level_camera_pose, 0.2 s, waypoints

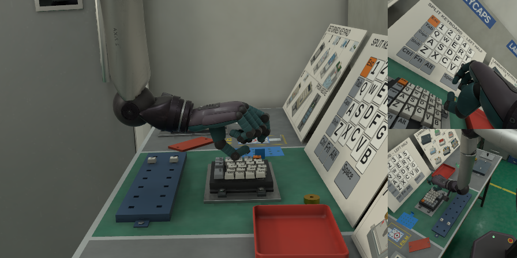R 102 259 866, 61 79 -4, 79 -61 -6, 10, tips 18 29 106, 18 64 108, 6 44 74, -10 40 66, -21 39 60. Base. Camera 341, -1 24 97, 100 5 0
R525565467561579496579439494010t500500500i500500500m500500500r500500500l500500500 B500500500

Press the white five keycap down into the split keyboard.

R525565467561579496579439495007t517509503i499513506m500498508r499500502
